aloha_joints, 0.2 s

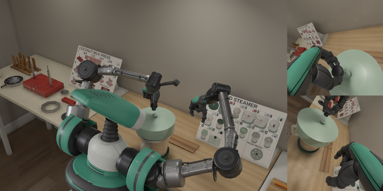R joints 137 61 -97 97 131 -81 -33, 476 -194 313, -1 -1 -100, 27 96 -1, 35, tips 15 12 125, 15 81 126, 6 44 74, -10 40 66, -21 39 60. L joints 152 17 -97 100 106 -110 118, 417 17 333, -1 0 -100, -73 -68 0, 27, tips 15 -26 124, 24 -67 125, 6 -68 125, -10 -43 56, -22 -42 51. Torso joints 176. Base. Camera -665 -751 1234, 67 51 -54, 60 -80 -2
[2.654, 0.289, -1.692, 1.750, 1.855, -1.920, 2.054, 0.28, 0.015, -0.026, 0.124, 0.024, -0.067, 0.125, 0.006, -0.068, 0.125, -0.010, -0.043, 0.056, -0.022, -0.042, 0.051, 2.394, 1.065, -1.690, 1.688, 2.283, -1.417, -0.581, 0.36, 0.015, 0.012, 0.125, 0.015, 0.081, 0.126, 0.006, 0.044, 0.074, -0.010, 0.040, 0.066, -0.021, 0.039, 0.060, 0.176, 0.000, 0.000, 0.000]

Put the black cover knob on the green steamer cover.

[2.650, 0.287, -1.694, 1.751, 1.853, -1.916, 2.057, 0.13, 0.017, -0.045, 0.119, 0.022, -0.057, 0.123, 0.006, -0.059, 0.122, -0.010, -0.043, 0.056, -0.021, -0.041, 0.052, 2.394, 1.065, -1.690, 1.687, 2.283, -1.417, -0.581, 0.36, 0.015, 0.012, 0.125, 0.015, 0.081, 0.126, 0.006, 0.044, 0.073, -0.010, 0.040, 0.066, -0.021, 0.039, 0.060, 0.176, 0.000, 0.000, 0.000]
